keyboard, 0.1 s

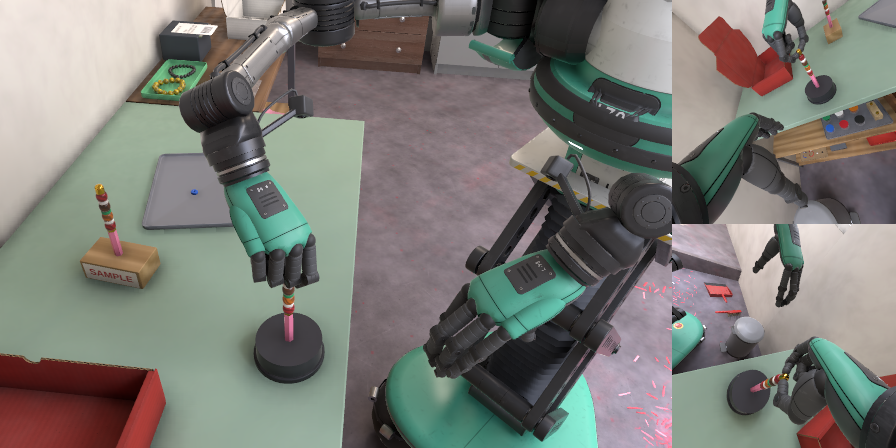R -39 463 451, 0 100 0, 63 0 -77, 1, tips 18 35 106, 19 57 107, 6 44 70, -10 40 62, -21 40 56. L 187 471 370, -1 100 0, 97 1 23, 96, tips 15 12 123, 21 -106 124, 4 -106 125, -13 -107 122, -28 -104 102. Camera 617, 3 64 77, 100 -5 0

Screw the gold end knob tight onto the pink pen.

R> e10 x1 index 0 -2 0 middle 0 0 -2
